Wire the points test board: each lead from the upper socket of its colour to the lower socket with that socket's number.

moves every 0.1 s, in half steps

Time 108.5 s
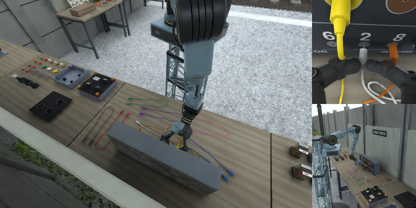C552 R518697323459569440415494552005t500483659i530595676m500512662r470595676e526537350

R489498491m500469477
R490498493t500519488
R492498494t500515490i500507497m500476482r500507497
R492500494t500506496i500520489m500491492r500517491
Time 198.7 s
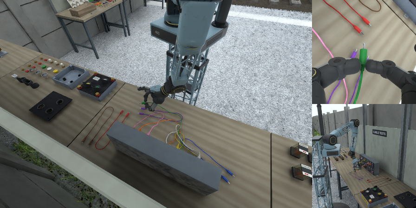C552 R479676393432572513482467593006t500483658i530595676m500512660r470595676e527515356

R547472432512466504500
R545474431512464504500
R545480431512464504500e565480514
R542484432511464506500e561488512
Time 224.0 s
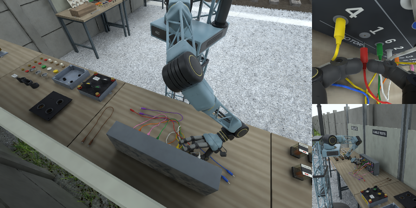C552 R546697314420546462442426533005t500485659i530593676m500514661r470593677e522582350

Rt500509495i500498501m500485492r500498501
Rt500509494r500501500
Ri500502499
R497500498
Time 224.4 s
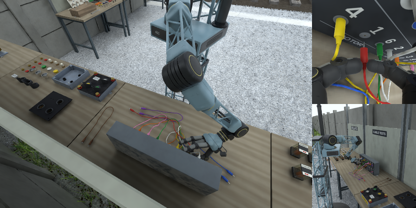C552 R546697314420546462442426533005t500485659i530592677m500514662r470593677e521582350

R495500494499502502500e508496499
R494500491499504502500e514494498
R496500489e511494499
R494500491498502499500t500511493i500501500m500483490r500501499e512490497
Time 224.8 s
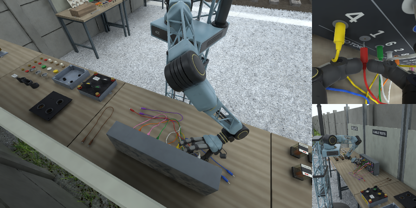C552 R545698312419546464443425534005t500485659i530593677m500514662r470594677e523581350

R493500490t500513492m500480488e515486497
R494498491t500514491i500501500m500478486e510488497
R496498492t500516490m500476484
R495500494t500517489m500473482
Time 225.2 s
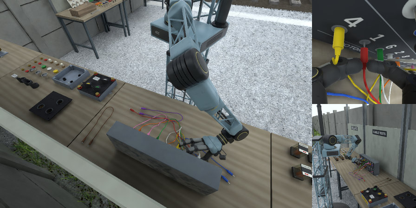C552 R544697311419546463443426535005t500485659i530594676m500514661r470594676e525578349

R494500491499502502500t500518488m500472481
hold
R500500503500500500500
hold
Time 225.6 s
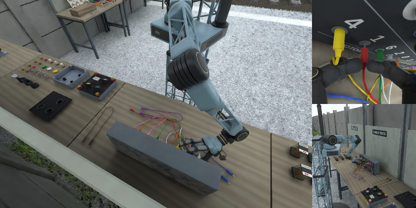C552 R544698310419545463443426535005t500485660i530594676m500514661r470595676e526578349

hold
R498498499
hold
hold
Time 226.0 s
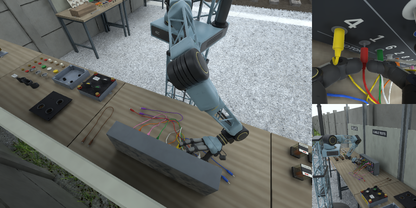C552 R544697310419545463443426535005t500485660i530594676m500514661r470595676e526578349

R497498498498504499500
hold
R494500498499504502500
R492500497
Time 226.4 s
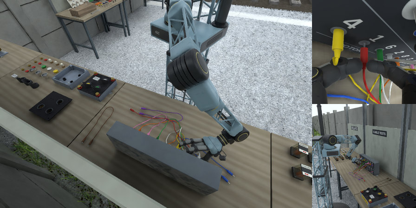C552 R544698310418545465444426536005t500485660i530594676m500514661r470595676e526579349

hold
R496496495
R496498495
R494498495
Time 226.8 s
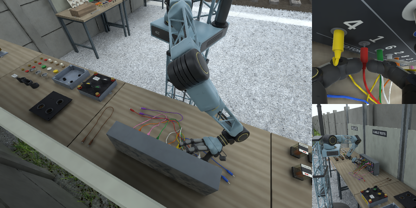C552 R544697310418545465444426536005t500485660i530594676m500514661r470595676e526579349

hold
hold
hold
R493498492t500520486m500470479
R493498490497502500500
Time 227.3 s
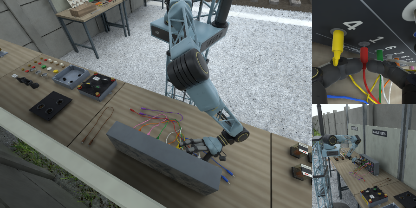C552 R544697310418545465444426536005t500485659i530594676m500514662r470594676e526579349

R491498488m500470478
R493498490
Rt500514490i500508496m500477485r500508496
Rt500504495i500517491m500491493r500517491
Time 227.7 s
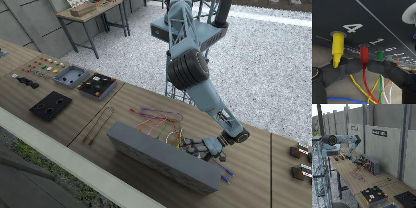C552 R544697309418545465444426537005t500485659i530598675m500514661r470598675e526579349

Rt500496498i500527483m500502498r500525484
Rt500495499i500522485m500503499r500518489
Ri500515489m500504500r500515489
Rt500496500i500507494m500504500r500509493
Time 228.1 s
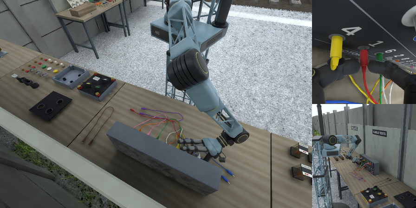C552 R543697308418544465444426537012t500481658i530623659m500517660r470621660e526579349

Rt500497500m500503500
Rm500501500
R497500500500504500500m500499500
R498500506501506498500
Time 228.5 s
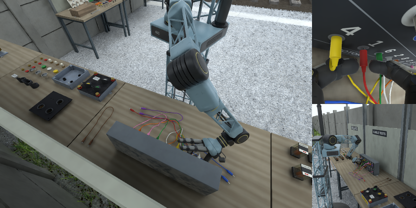C552 R543697309417545466444426538015t500480657i530625657m500518660r470624657e525579349

R498502509501510498500t500499501e503500500
R497504510501512498500t500501501e510498500
R496506509501510498500t500505500m500496500e504502501
R493508510501508498500t500505500e497506500
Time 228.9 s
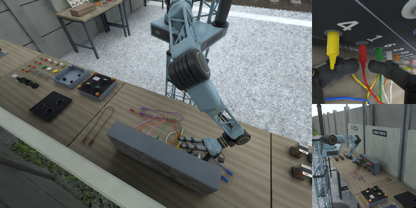C552 R542698311416546471446426541011t500481658i530625657m500516660r470624657e526579349

Rt500505500m500496500
Rt500504500m500495500
Rt500504500
Rt500499500m500499500
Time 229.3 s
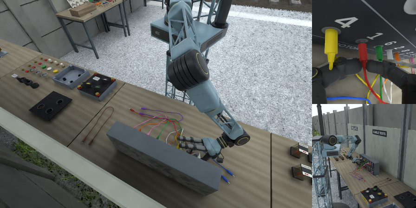C552 R542699311416546473446426541004t500485658i530625657m500512660r470624657e526579349

Rt500506496i500497503m500489494r500497503
Rt500513492i500493506m500479487r500493506
Rt500518489m500473481
R498500499t500518489i500492506r500492506
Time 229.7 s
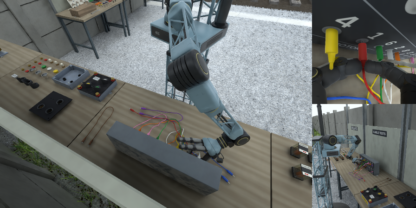C552 R542699311416546473446426541000t500486657i530619662m500509659r470618662e526579349

R495500496i500492506m500475482r500492506
R491500496i500492506r500492506
R487500490i500492506r500492505
R484500488i500492505r500492505
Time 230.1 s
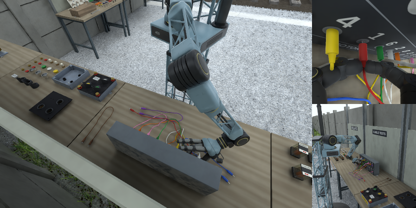C552 R541699311415546473447426540000t500487657i530614666m500509658r470609669e526580349

R484500485i500492505m500475483r500492505
R481500483r500492505
R479500479
R475498476
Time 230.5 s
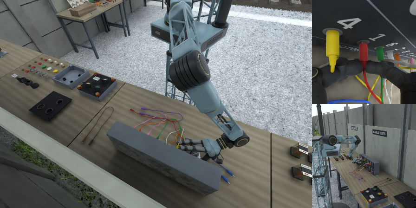C552 R541699310415544473448425541000t500487656i530615665m500509658r470601674e527580349

hold
Ri500492505
hold
hold
R487498487t500514492i500495503m500478486r500502499
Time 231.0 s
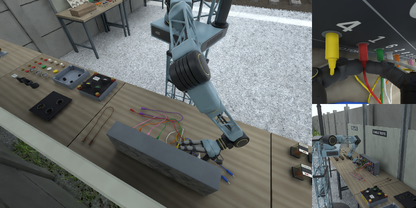C552 R540699310414544472448425541000t500487656i530616664m500509658r470600675e527581349

R490496493t500506497i500500501m500489494r500511493
R494496495t500497501i500504497m500503501r500515491
R497496498t500494502i500505496m500508502r500521485
R497496500t500494502i500506495m500509502r500517487
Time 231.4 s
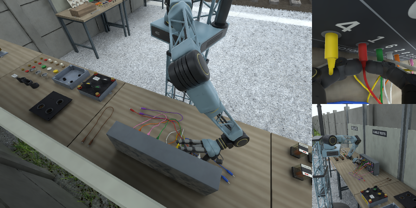C552 R540699310415545472447425541004t500485657i530616665m500512659r470614666e527580349

R498498503t500494502i500509493m500508502r500509492
R500498503i500510492m500503501r500505496
R500498503t500497501i500509492m500499500
hold
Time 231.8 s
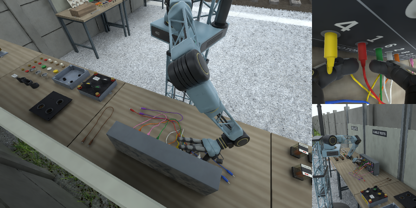C552 R541699310415545473447426541016t500479658i530623658m500518660r470624657e526579349

Rt500499500i500503497m500499500
R497500500i500500499
Rt500501500i500499501
R510494513t500501500
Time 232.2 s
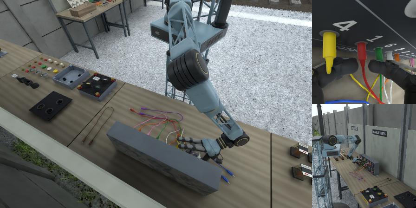C552 R540699310416546473447426541015t500479658i530625656m500517660r470625657e526579349

R530484533e528478496
R547474556t500501500e552460495
R555462573e569442495
R555458583498504499500t500497500m500504500e577436498
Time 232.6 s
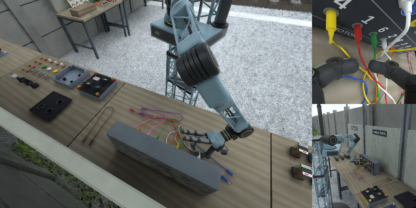C552 R549694321416546472446427541014t500480658i530625657m500517660r470625657e535571348

R553454586500508497500t500496500m500505500e564438501
R547452589499514494500e556438503
R539452593498520493500
R529452597496524489500
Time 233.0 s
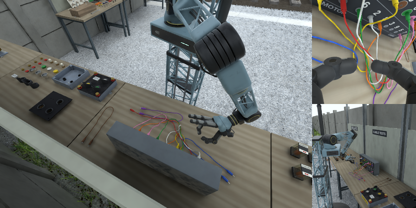C552 R559684340416549477446430547022t500476658i530625657m500522660r470625657e546559349

R517454599494528488500e494454501
R503456598494532488500e484456501
R493460598493536487500e458466498
R474466593490536487500e437472497
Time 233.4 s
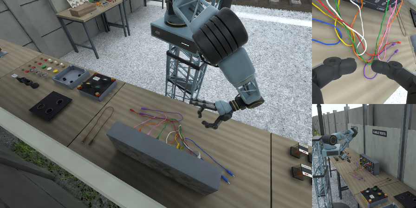C552 R561675361418557492451438562023t500476658i530625657m500522660r470625657e542550349

R456472584487536487500
R443480577487538487500
R434488570487538490500
R421496563486536492500e404482507
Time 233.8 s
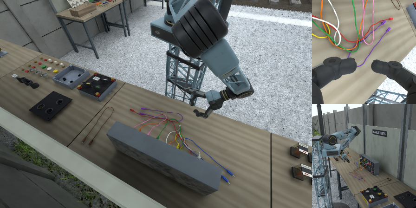C552 R550671379423564506464450579023t500476658i530625657m500522660r470625657e526544349

R412502556486536492500e395484513
R404506550485536493500e388484518
R398512545484534495500e387484522
R395518538484532495500e391484527
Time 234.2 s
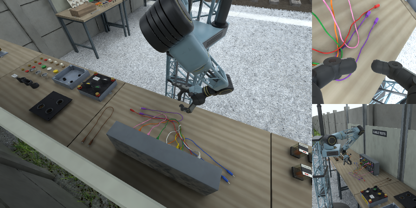C552 R530673390430569516483462591023t500476658i530625657m500522660r470625657e503540353

R394520533484530498500e396488531
R394524527486528499500e399496536
R393528524487526500500
R393530521487526500500
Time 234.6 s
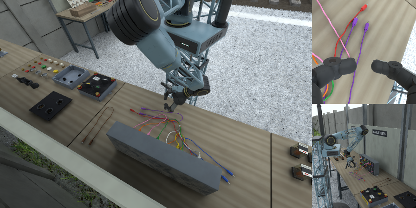C552 R507678396435573523503473596023t500476658i530625657m500522660r470625657e481538360

R395532518486524502500
R396534514488524503500
R396538511488522503500e418508548
R396542511488522503500
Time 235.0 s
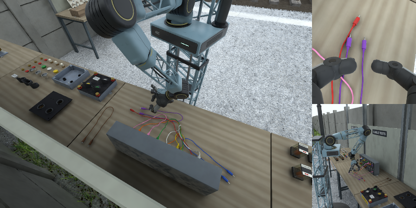C552 R485686399438574527521482596023t500476658i530625657m500522660r470625657e463539370

R399544511488520503500
R407546507489516504500
R418546505492512504500
R434544505496508502500
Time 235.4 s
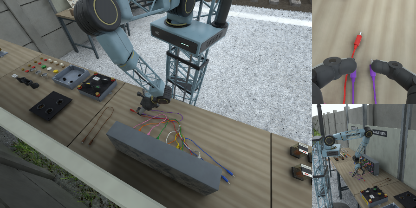C552 R465696401440574530534490594023t500476658i530625657m500522660r470625657e451543378

R450542502
R472532501
R489514501
hold
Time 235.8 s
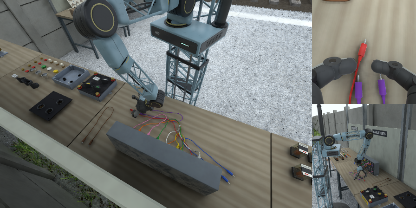C552 R457702402440574530535490593023t500476658i530625657m500522660r470625657e447547381

hold
hold
R490506503
R479514504500498500500
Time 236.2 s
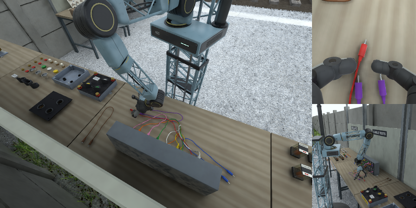C552 R457703402440574530535490593023t500476658i530625657m500522660r470625657e447547381

R474518508
R476518509
R482520507
R489520504
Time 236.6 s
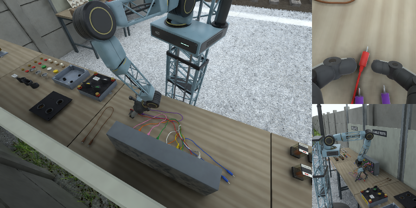C552 R452707403440574530534490593023t500476658i530625657m500522660r470625657e445550382

R496518502
R498514499t500504500m500498500
R500510500t500507500m500495500
R500508500
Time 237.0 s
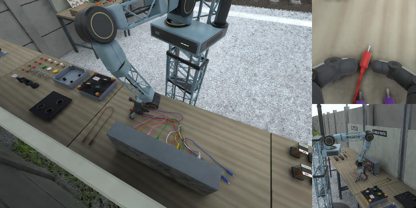C552 R451710404440574530534490593019t500478658i530625657m500521660r470625657e445553382

Rm500495500
Rt500503500m500495500
Rt500503500m500495500
Rt500503500m500495500
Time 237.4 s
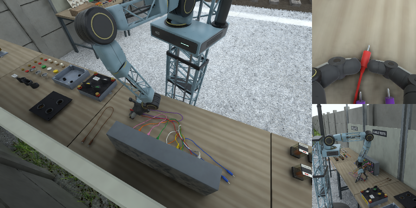C552 R451710403440574530534490593009t500483658i530625657m500515661r470625656e445553382

Rt500501498m500496497r500499501
Rt500506495i500497503m500486491r500495504
Rt500512492i500493506m500478485r500493506
R500500500t500514491i500492506m500476484r500493506
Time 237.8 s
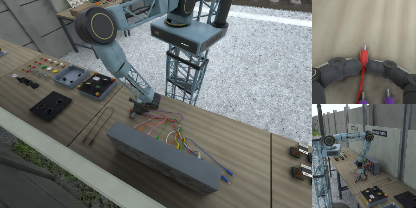C552 R451710404440574530534490593007t500483657i530622659m500513659r470624658e445553382

R500492500t500515491i500492506m500476484r500493506
R501484498i500492506m500476485r500492506
R507474498t500516490i500492505r500492506
R511468496t500513492i500492505m500480489r500492506
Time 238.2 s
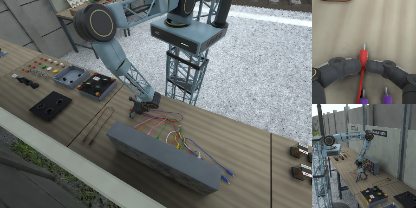C552 R452707403440574530534490593006t500483658i530612667m500513660r470615664e445550382

R511458496t500510494i500492505m500485492r500492505e503466502
R511456496t500507495i500492505m500489494r500492505e502462504
R506470499i500492505r500492505e499472504
R503490500i500492504r500492505
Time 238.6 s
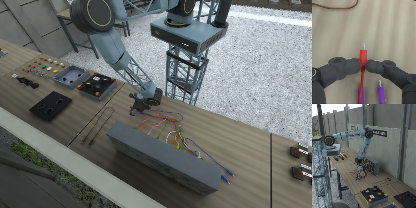C552 R454699403440574529534490594006t500483658i530603673m500513660r470607670e445543383

Ri500494503r500492505
Ri500495502r500493504
Ri500496502
R503496500500498500500
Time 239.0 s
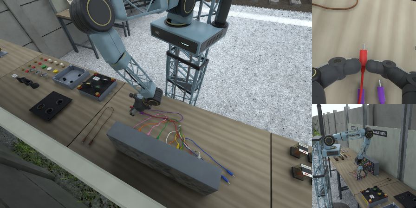C552 R454699402440574530534490593006t500483658i530596676m500513660r470598675e445543383

R514476488499494502500
R528454473499490502500
R546440457498486499500
R557436448498480499500
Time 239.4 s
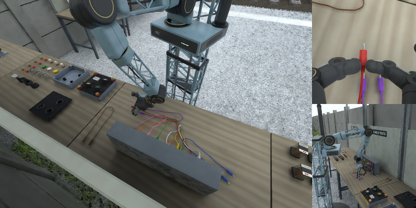C552 R460691397438575525527491596006t500483658i530595677m500513660r470598675e450536380

R567436443499478502500
R571440441499478502500t500509494m500486492
R572444439500480500500t500511493m500484490
R575448439498480499500t500512492m500482488e558460477
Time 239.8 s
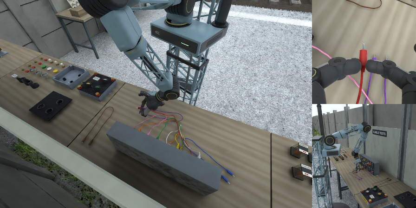C552 R474678384435575514512492599006t500483658i530594677m500513660r470598675e463525374

R576452437498478499500t500514492m500479487e557466478
R577456436498478499500t500515490m500477485r500499500e556468480
R579460437498478499500m500478486
R579462437497478500500t500511493i500497501m500483490r500497501
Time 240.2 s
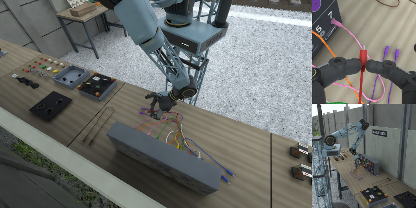C552 R491668370434575502495493600006t500483658i530594677m500513660r470597676e476517369

R581466436497478500500t500508495i500496501m500488493r500495502
R583470435498476499500i500498501m500489494
R582474432498476499500i500501500r500498501e556488483
R584478433498476499500i500502499m500488493e553494483
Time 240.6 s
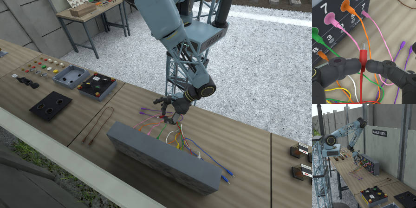C552 R509661356435575490478494597006t500483658i530592677m500513660r470593677e489513365

R584484436498476499500t500510494i500502499m500485491r500502499e553496483
R585486434498474499500t500511493m500483490e555498484
R585490434498474499500t500513492m500480488
R585494434497474498500t500515491m500478486
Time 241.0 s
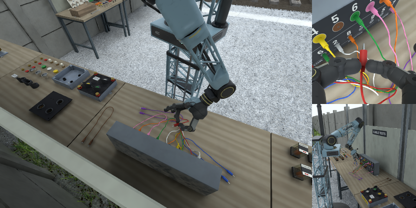C552 R527658341438576478461495592006t500483658i530594677m500513660r470594677e501513361

R584502433497472498500t500516490m500476484
R584506433497470498500t500516489
R583512435497470498500t500517489m500474483
R581518434497468498500
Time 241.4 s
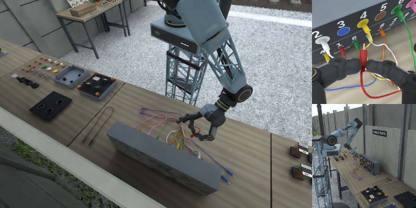C552 R546660327445576465443497582006t500484658i530594677m500513660r470594676e512516358

R577528433498466496500e533534483
R569536432498466496500
R553540437498466496500
R540542445498468496500
